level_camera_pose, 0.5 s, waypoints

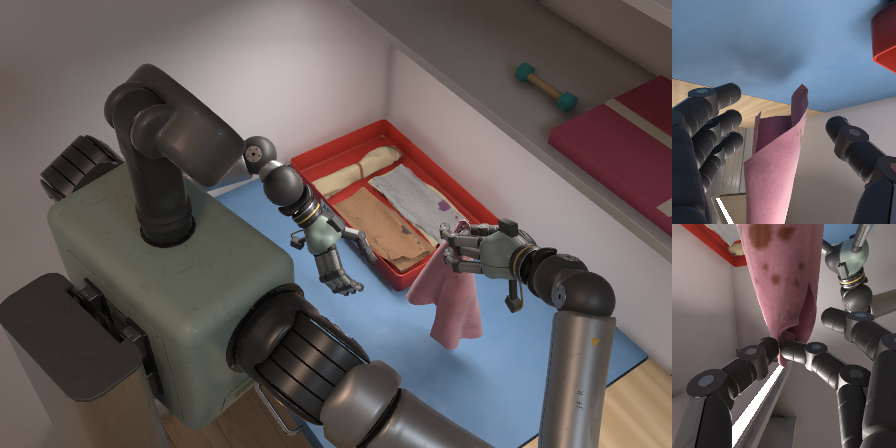R 228 945 873, -41 44 80, -89 0 -45, 0, tips 0 -13 146, 23 38 147, 0 5 142, -23 38 147. L 54 1190 994, 65 68 -35, 48 0 88, 70, tips 0 45 145, 23 -42 147, 0 -43 147, -23 -43 147. Base. Camera 1349, 0 73 69, 100 -1 0
R557736468459544580411500455000t500500500i500500500m500500500r500500500 L513798499565568465548500588070t500500500i500500500m500500500r500500500 B500500500

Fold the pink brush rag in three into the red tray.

R567739459460538583410500456000t500504499m500493496 Lt500500501r500501500
